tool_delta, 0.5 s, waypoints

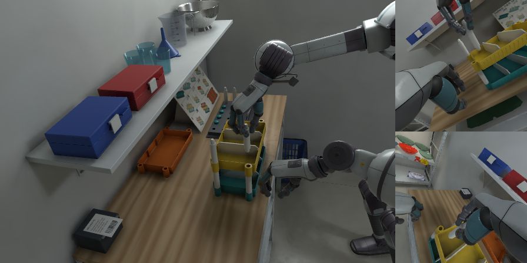R 102 588 860, -2 100 1, -93 -2 -37, 9, tips 22 42 152, 33 67 153, 8 74 155. L 168 731 702, -27 96 7, 92 28 -27, 21, tips 21 -38 153, 33 -78 154, 9 -79 155. Base. Camera 883, -6 55 83, 99 12 0

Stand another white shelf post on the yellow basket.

R541516516499500500492t501522492i498493497m500486493 L501501499502500500501t500500500i500500500m500500500 B501500500
